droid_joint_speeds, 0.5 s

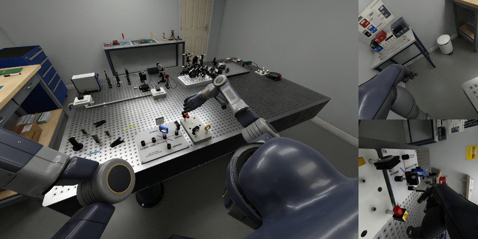R joints 66 71 -60 49 106 -87 -132, 564 -457 132, 63 6 -78, -11 99 0, 37, tips 15 11 124, 15 83 125, 7 43 74, -10 40 66, -22 39 60. L joints -41 82 36 99 -104 -113 22, 424 254 334, 5 -6 -100, -11 -99 5, 96, tips 15 12 123, 21 -106 124, 4 -106 125, -13 -107 122, -28 -104 102. Torso joints 650. Base. Head -36 42. Camera 101 -52 608, 60 -44 -67, -59 -80 0

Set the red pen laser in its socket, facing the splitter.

[-0.07, -0.03, 0.00, -0.12, -0.02, 0.01, -0.10, 0.69, 0.003, 0.011, 0.000, 0.000, -0.010, 0.000, 0.000, 0.000, 0.000, 0.000, 0.000, 0.000, 0.000, 0.000, 0.000, 0.00, 0.00, 0.00, 0.00, 0.00, 0.00, 0.00, 0.00, 0.000, 0.000, 0.000, 0.000, 0.000, 0.000, 0.000, 0.000, 0.000, 0.000, 0.000, 0.000, 0.000, 0.000, 0.000, 0.000, 0.000, 0.000, 0.000, 0.00, 0.00]
